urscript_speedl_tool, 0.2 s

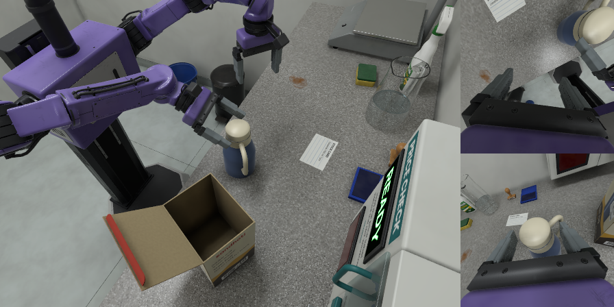R -26 541 484, 81 50 -29, -41 13 -90, 87. L 45 477 626, 1 100 -1, -93 1 -36, 94. Camera 718, -5 80 60, 100 6 0

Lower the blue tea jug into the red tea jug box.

speedl(in_tool([0.021, -0.010, 0.014, -0.70, -0.92, 0.45]), a=5) # right
rq_move(33) # right
speedl(in_tool([-0.076, -0.082, -0.012, -0.04, -0.02, -0.27]), a=5) # left
rq_move(0) # left
